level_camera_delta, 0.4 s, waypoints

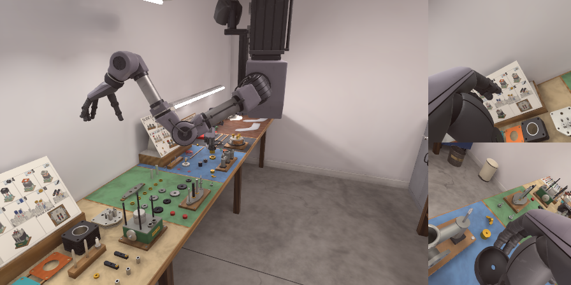R -13 664 1704, -1 100 0, -7 0 -100, 53, tips 14 10 124, 23 78 126, 5 78 125, -12 42 56, -28 40 51. L -402 248 938, 0 100 0, 99 0 -13, 96, tips 15 12 123, 26 -105 124, 5 -106 125, -16 -106 122, -40 -102 103. Base. Camera 1618, 0 35 94, 100 0 0

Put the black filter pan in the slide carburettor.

R576491425499456499485t501513499i499494499m500493499r500500500l500500501 L500500500500500500500 B500500500
